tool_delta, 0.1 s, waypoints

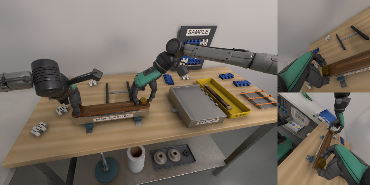R 29 345 380, 1 100 -2, -99 0 -17, 38, tips 15 20 124, 24 74 126, 6 73 125, -10 41 66, -21 40 59. L -219 347 331, 0 100 1, 42 0 -91, 39, tips 15 -20 124, 24 -74 125, 6 -73 125, -10 -40 66, -22 -40 59. Base. Head -12 31. Camera 1294, 2 63 77, 100 -3 0

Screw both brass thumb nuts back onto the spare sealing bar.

R498500500501499420501t500500500m500500499r500500500l499500500 L501498500500500420501t500500500i500500500m500499500r500500500l500500500 B500500500 E502501
